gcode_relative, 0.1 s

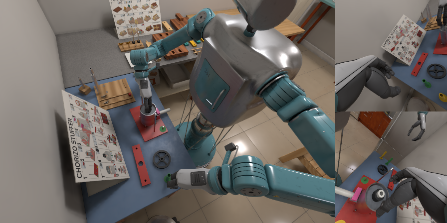R 417 -92 189, 0 0 -100, 22 97 0, 84, tips 15 -2 126, 23 95 126, 6 98 125. L 449 329 301, 0 0 -100, -90 43 0, 35, tips 15 -22 124, 21 -72 125, 4 -72 125. Base. Camera 583 363 840, -31 -47 -83, -90 42 10

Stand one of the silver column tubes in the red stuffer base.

T1 G91 G1 X5.4 Y-6.8 Z19.8 A0.0 B-0.1 C-1.5 S69.4
T1 M100 (index) -0.1 -5.8 -0.5
T1 M100 (middle) 0.0 -4.5 0.3
T2 G91 G1 X0.0 Y0.0 Z0.0 A0.0 B0.0 C0.0 S35.0
